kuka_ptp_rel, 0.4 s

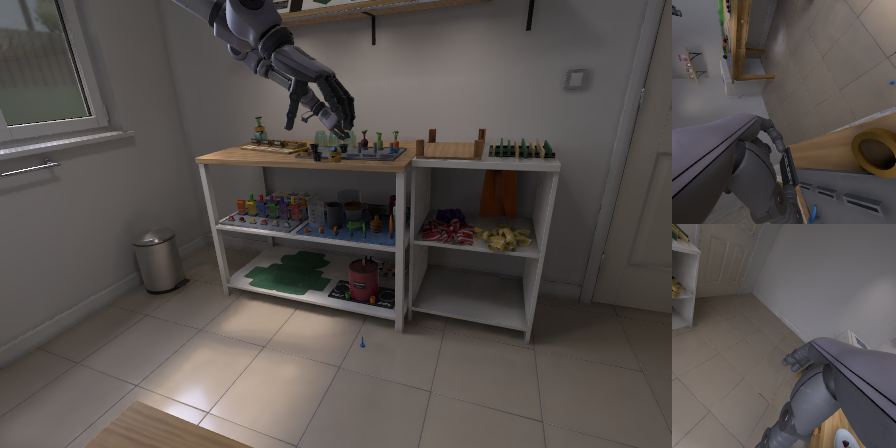R joints -42 67 107 27 -23 42, 354 -517 1130, 0 0 -100, 100 0 0, 96, tips 15 -12 123, 26 105 124, 5 106 125, -16 106 122, -40 102 103. L joints -45 13 104 34 -10 -102, 215 356 980, 59 50 -63, -46 85 24, 27, tips 16 -17 109, 23 -75 110, 5 -45 64, -12 -42 58, -27 -39 52. Torso joints 783. Base. Camera 549 -1194 1206, -23 90 -37, 97 23 -6

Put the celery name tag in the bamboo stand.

L: PTP_REL {A1 -0.14, A2 -0.72, A3 6.95, A4 -15.57, A5 -27.39, A6 -15.12}
L: GRIP(12.1)
